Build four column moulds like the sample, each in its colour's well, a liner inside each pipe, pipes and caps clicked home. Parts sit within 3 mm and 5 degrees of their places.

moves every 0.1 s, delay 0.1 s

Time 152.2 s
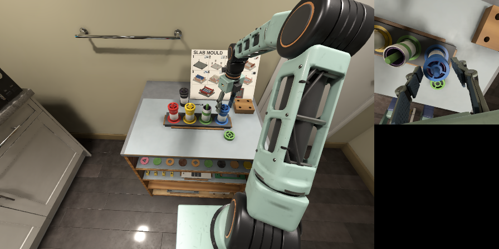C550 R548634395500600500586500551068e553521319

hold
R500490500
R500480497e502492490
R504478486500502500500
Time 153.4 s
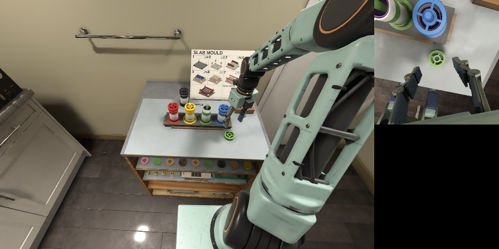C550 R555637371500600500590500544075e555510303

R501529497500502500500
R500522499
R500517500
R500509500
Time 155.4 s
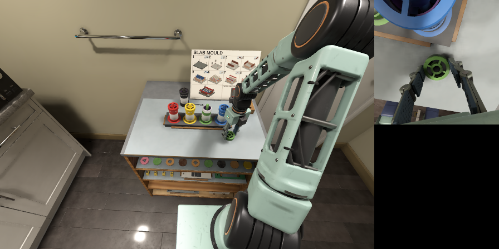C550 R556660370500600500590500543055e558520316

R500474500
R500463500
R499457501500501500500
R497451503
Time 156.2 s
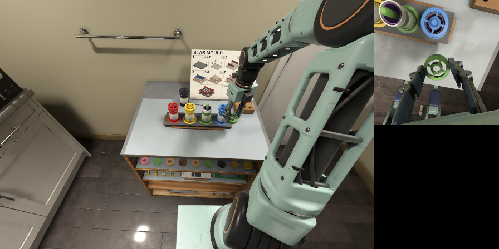C550 R552628373500600501591500542055e552508301

R463481532500501500500
R462493533500501500500
R464499532e494515527
R470503527
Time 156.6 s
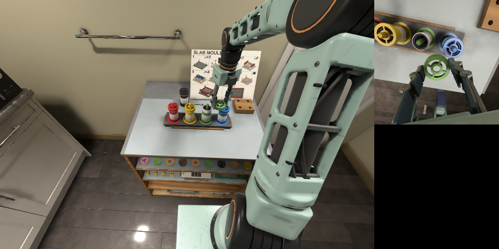C550 R536618387500600500591500541055e547511307

R475505522
R482508515
R488510510
R495507505
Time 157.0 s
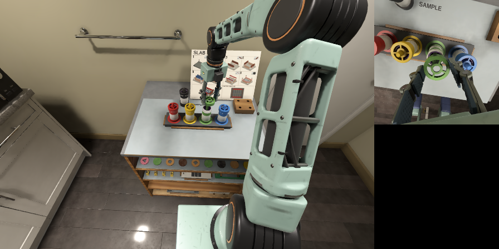C550 R526621395500600500591500541055e545517316

hold
hold
R500500500500501500500
hold
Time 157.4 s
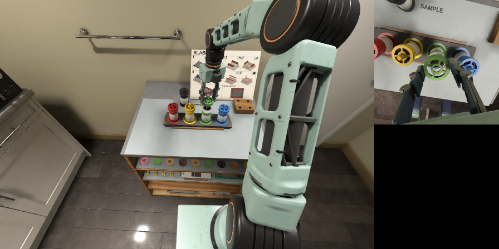C550 R525622396500600500591500541055e544518317

hold
R501505499
R501511499
R501517499
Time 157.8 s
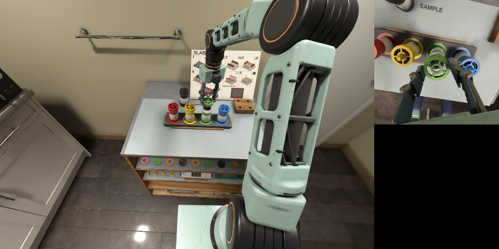C550 R525624396500600500592500540055e544518318

R500520500
R500520500
R499518500
R499517499
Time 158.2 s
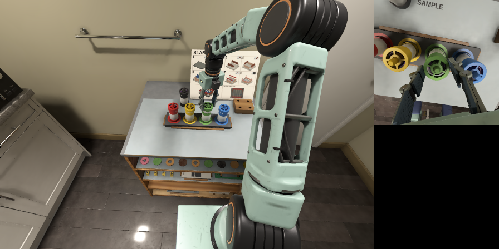C550 R525631396500600500592500540055e544520320

R500516499
R500517499
R500519499
R500519498
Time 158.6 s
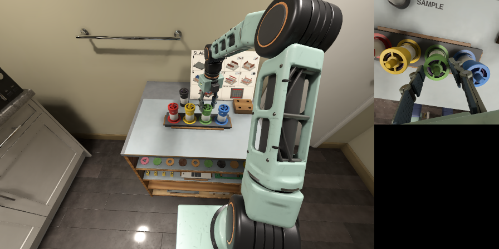C550 R525635397500600501592500540056e544522323

R501516499
R501504499
R500494499
R500492499
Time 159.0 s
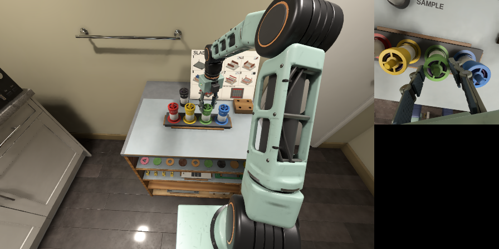C550 R525635396499600501592500540055e544521321

R500493499
hold
hold
R500502499
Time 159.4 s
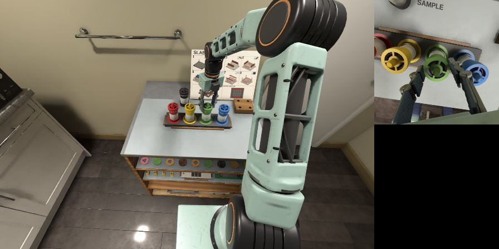C550 R525633396500600501592500540055e544521320

R500506499499500500513
R500506499
hold
hold
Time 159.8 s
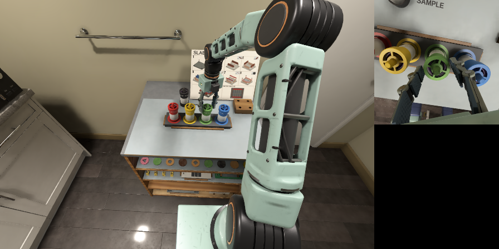C550 R525634396500600500592500540062e544521321

hold
hold
hold
R500489500
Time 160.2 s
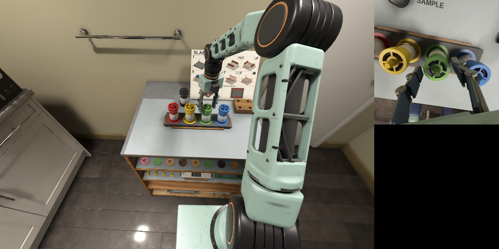C550 R525635396500600500592500540068e544522321

R500476499
R500468492
R499468484500500500513
R499472479
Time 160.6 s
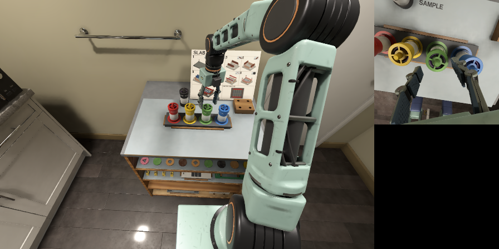C550 R525626394500600500592500540068e544518317

R499475478499500500521
R500482481
R499487485
R499493491
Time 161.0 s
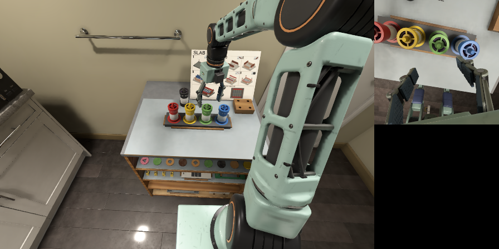C550 R525615385500600500592500540090e543510307

R500498497
hold
hold
hold
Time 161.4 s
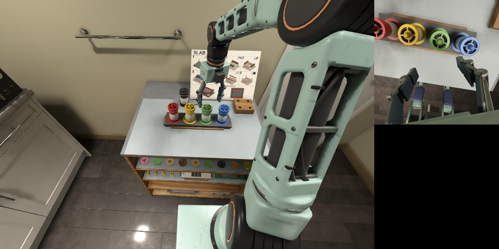C550 R525614383500600500592500540090e543509305

hold
hold
hold
hold
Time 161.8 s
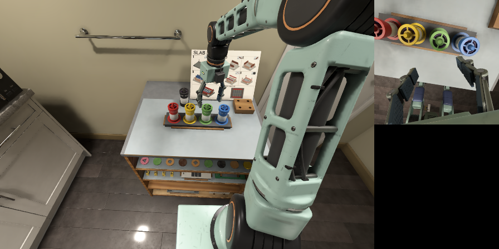C550 R525614383500600500592501540090e543509305

hold
hold
hold
hold
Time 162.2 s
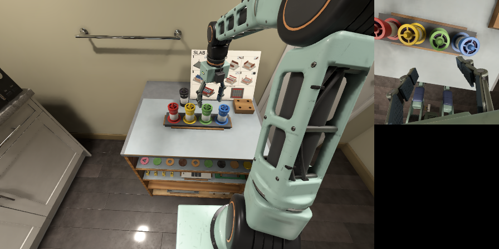C550 R525614383500600500592501540090e543509305

done
